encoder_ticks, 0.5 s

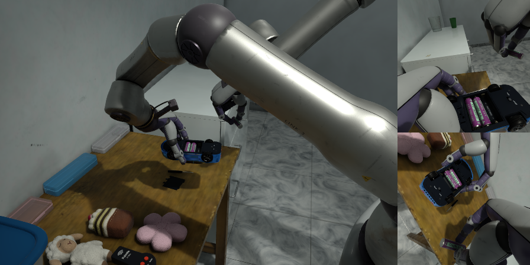R joints -39 53 96 -60 33 27, 542 84 208, 10 -45 -89, 62 72 -30, 0, tips 15 39 136, 23 62 138, 6 32 80, -11 28 70. L joints 14 50 71 31 54 -64, 565 245 150, -28 -35 -89, -78 62 0, 66, tips 17 -3 137, 26 -85 138, 6 -87 137, -15 -85 134. Camera -81 667 612, 71 -52 -47, -59 -81 0
1599,2652,3135,1367,2425,2357,0,15,39,136,23,62,138,6,32,80,-11,28,70,2203,2614,2854,2406,2665,1325,66,17,-3,137,26,-85,138,6,-87,137,-15,-85,134

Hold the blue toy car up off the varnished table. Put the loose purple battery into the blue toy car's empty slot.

1478,2689,3194,1073,2638,2919,0,19,50,133,22,51,134,5,32,78,-11,28,71,2162,2601,2881,2398,2740,1252,52,18,-33,135,25,-67,135,5,-79,136,-15,-81,133
